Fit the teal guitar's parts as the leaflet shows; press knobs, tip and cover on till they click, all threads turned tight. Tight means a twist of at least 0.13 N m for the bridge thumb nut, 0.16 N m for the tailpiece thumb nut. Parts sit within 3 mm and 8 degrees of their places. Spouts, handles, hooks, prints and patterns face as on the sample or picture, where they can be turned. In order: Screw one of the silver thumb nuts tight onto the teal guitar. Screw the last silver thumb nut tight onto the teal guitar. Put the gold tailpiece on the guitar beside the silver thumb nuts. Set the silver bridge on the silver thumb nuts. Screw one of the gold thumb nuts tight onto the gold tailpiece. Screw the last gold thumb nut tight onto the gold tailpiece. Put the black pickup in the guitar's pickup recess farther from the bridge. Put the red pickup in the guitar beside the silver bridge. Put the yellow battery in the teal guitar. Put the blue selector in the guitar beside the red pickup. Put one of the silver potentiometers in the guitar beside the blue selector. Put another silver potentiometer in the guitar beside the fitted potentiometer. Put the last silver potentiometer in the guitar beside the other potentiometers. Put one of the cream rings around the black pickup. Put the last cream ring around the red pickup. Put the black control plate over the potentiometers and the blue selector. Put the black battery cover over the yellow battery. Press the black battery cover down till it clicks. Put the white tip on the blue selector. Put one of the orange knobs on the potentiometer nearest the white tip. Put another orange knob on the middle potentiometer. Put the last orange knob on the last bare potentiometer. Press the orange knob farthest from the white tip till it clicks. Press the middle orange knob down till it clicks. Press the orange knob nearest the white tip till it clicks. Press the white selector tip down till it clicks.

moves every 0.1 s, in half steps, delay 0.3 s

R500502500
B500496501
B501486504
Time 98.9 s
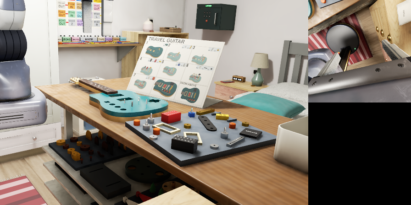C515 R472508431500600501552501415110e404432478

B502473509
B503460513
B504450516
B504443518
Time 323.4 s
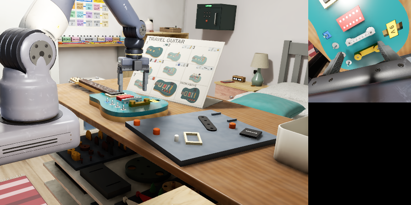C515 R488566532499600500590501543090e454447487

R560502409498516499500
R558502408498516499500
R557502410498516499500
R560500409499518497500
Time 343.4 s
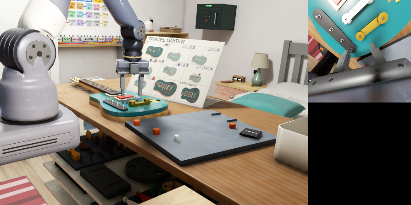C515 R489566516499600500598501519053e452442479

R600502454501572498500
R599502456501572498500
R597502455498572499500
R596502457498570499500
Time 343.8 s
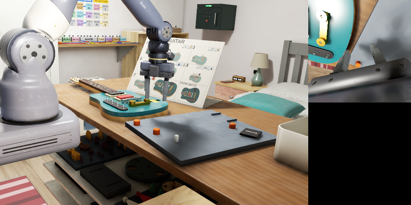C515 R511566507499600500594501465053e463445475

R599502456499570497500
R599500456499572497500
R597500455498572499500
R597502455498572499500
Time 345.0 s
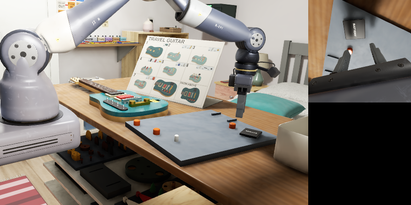C515 R578568478499600500458500409053e499474462

R500518500501502498500
hold
hold
R495500502
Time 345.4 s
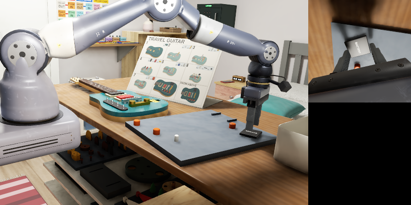C515 R585577474499600500442499418053e507487461

hold
R496506503500500500523
R499514506
R499522506
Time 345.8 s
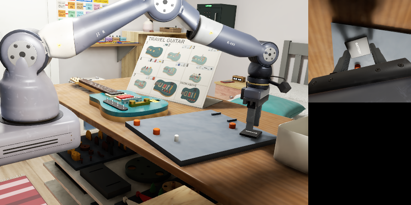C515 R585577474499600500443500418053e507487461

R497524505
R496518503
R496510500
hold
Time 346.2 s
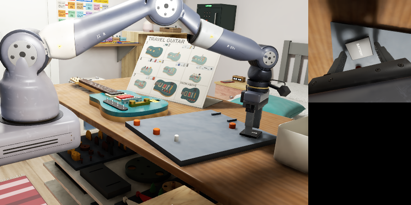C515 R586580475499600500443500418076e507489461

hold
hold
hold
hold
R495498502
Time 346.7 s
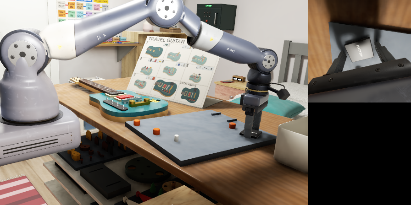C515 R586582476499600500443500418076e508491461

R493498501
hold
hold
hold
R497500501500500500479
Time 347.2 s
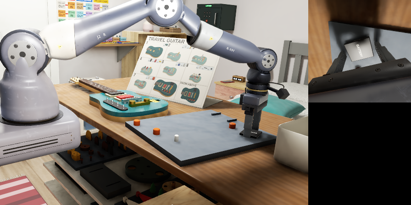C515 R585582476499600500443500418076e508490462

hold
hold
hold
hold
hold
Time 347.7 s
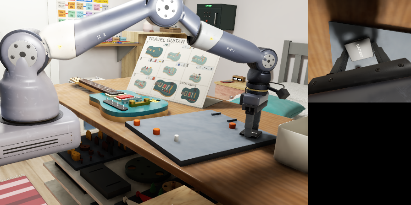C515 R585582476499600500443500418062e508490462

R496494500498500499493
R496484500
R491464504500496500500
R485442512500488500500
R468434528500470500500
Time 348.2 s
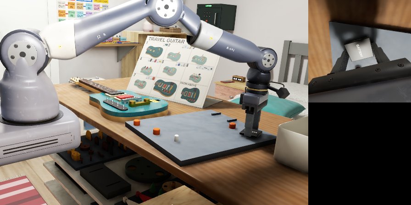C515 R585581476499600500443499418061e508490462

R447446547500448500500
R434466558500434500500
R431484566502428501500
R430496567501428503500
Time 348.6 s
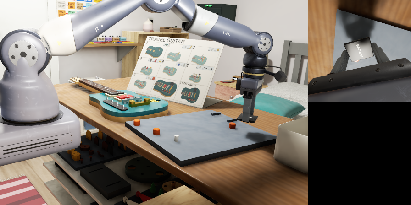C515 R580569480499600500457500410061e504481463

R429500565499428502500
R429500565500428500500
R429500565500428500500
R431500564500428500500
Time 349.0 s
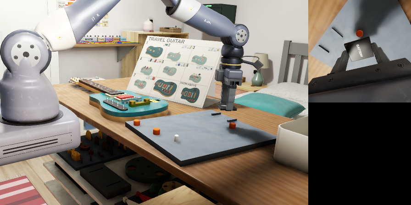C515 R565565494499600500511500401061e495470469

R431500566502428501500
R431502566502430501500
R429502565500428500500
R431500566500428500500
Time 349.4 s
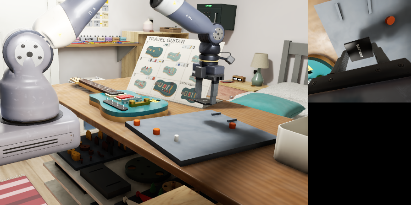C515 R550565508500600500562500421061e486463476

R430500567499428502500
R431502566499428502500
R429502565500428500500
R429502565502428501500
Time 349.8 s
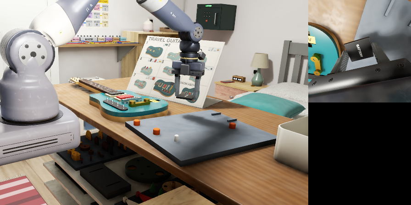C515 R535565523500600500594500465061e479459483

R428502566502426501500
R435506561500432500500
R440512557500438500500
R453518543500452500500
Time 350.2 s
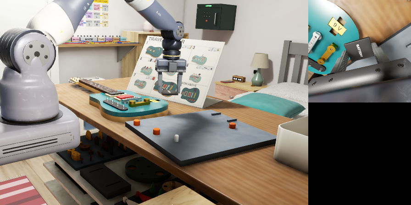C515 R520566537499600500598501520061e471458490

R472522524500474500500
R488518510502488501500
R496508503
R497502501
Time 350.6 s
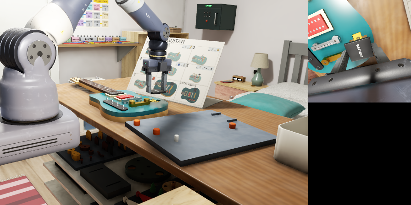C515 R508568548500600499581501558061e466459497

hold
hold
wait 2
R500502500
hold
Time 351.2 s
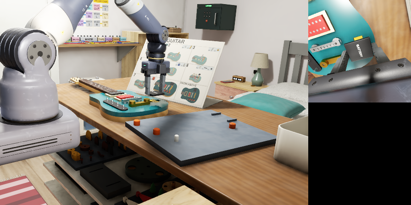C515 R508570548499600500580501561061e466460498

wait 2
R497512501
R496524503
R495528504
R497526505
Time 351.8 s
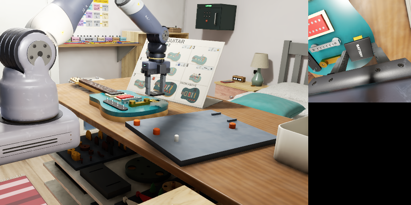C515 R508570548499600500580500561061e466460498

R498518504
R496510503
R497506501
R497506501
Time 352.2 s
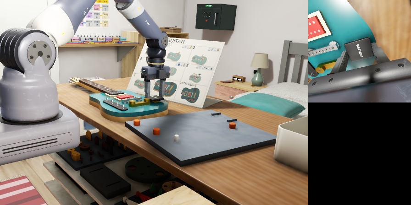C515 R508576549499600500580501561061e467463500

hold
hold
R497502501498498499510
R497502501498498499508
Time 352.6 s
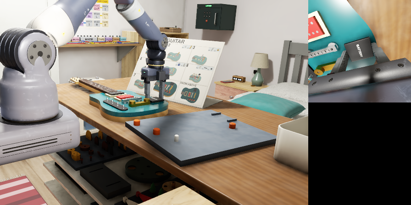C515 R508577549499600500580500561061e468464500

R497502501500500500500
hold
R500498500
R498492499
R498488499
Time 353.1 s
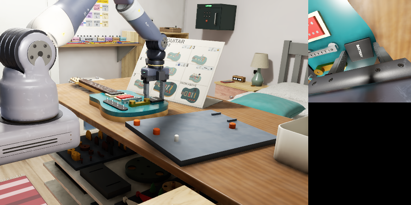C515 R507577549499600500579501561069e467464501

R498490499
R498492499
hold
hold
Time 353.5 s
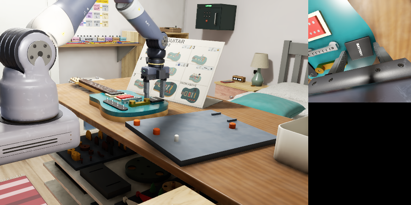C515 R508575549499600500579501561069e467463500

hold
R497502501500500500460
R497502501500500500460
R497502501500500500460
hold
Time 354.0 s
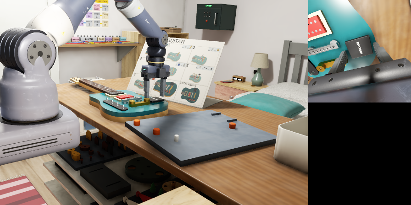C515 R508574549499600500579501561069e467462499

hold
hold
hold
hold
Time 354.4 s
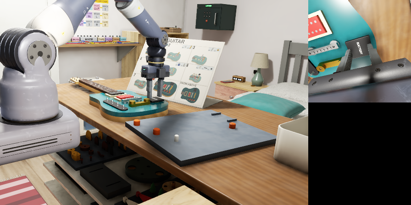C515 R508574549499600500579501561037e467462499

R499504502
R499510502
R497516501
R497518501
R497520501
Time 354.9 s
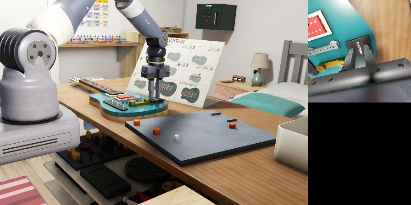C515 R508574549499600500579501561024e467463500

R497530501
R497534501
R496542500
R496544500
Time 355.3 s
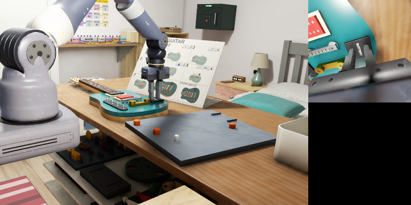C515 R508576549499600500579500561024e468464500

hold
hold
R496532500500500500503
R496516498
R499486484500502500500
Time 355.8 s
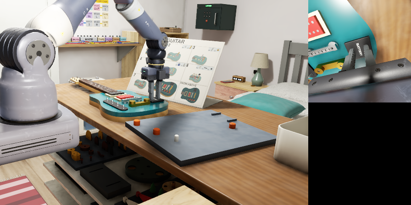C515 R508576549500600500579500561024e468464501

R501458462500504500500
R508446437500508500500
R513460412500510500500
R516478398500512500500
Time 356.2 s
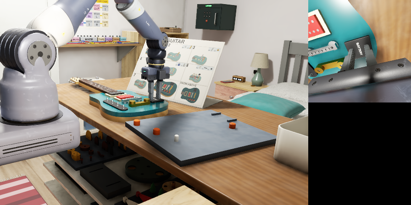C515 R508575547499600500580501560027e467462499

R515492395498512499500
R514500397498512499500
R515500395498512499500
R515500395498512499500
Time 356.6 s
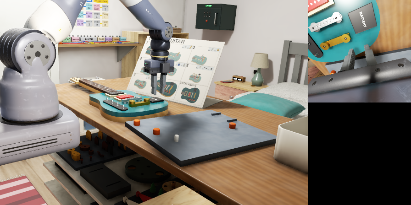C515 R511566530499600501584500554027e466452487

R515502395500512500500
R516502398500512500500
R517502396498512499500
R518502395498512499500
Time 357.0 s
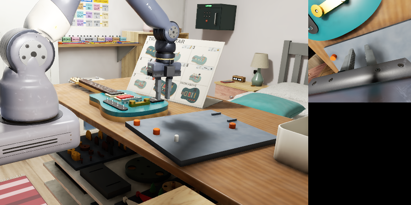C515 R515565506499600500589500546027e466447475

R516504394497512501500
R515508395498512499500
R515514400498512499500
R512530412498510499500
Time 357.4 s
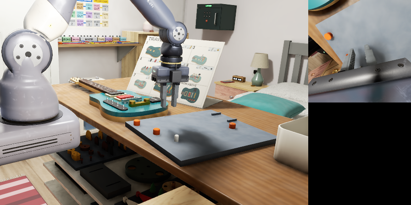C515 R519566483499600501592500538027e467444463

R510544433498508499500
R506544462
R501534485500502500500
R498518499
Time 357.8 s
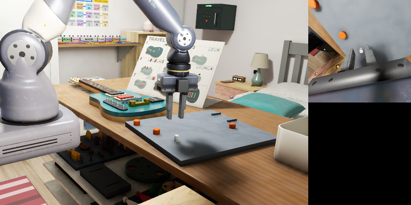C515 R523569461499600500595500530027e471444454

hold
hold
hold
R499502502
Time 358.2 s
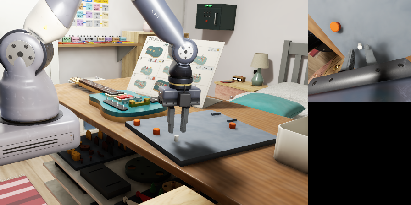C515 R524576456499600501596500528027e476447451

hold
R498504504
hold
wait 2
R500512500
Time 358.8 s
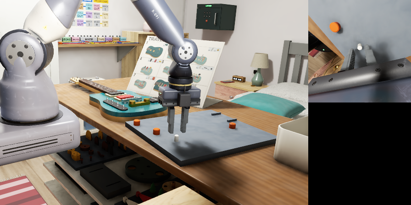C515 R524576456499600500596500528027e476447452

R500522500
R498524499
R497522501
R497516501
hold
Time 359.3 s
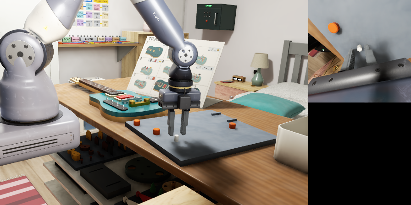C515 R524578456499600500596500528027e478449452

hold
hold
hold
R499500502498500499481
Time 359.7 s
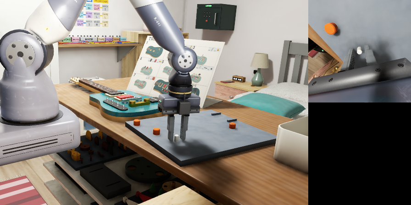C515 R524581456499600500596500528027e480450452

hold
hold
hold
hold
hold
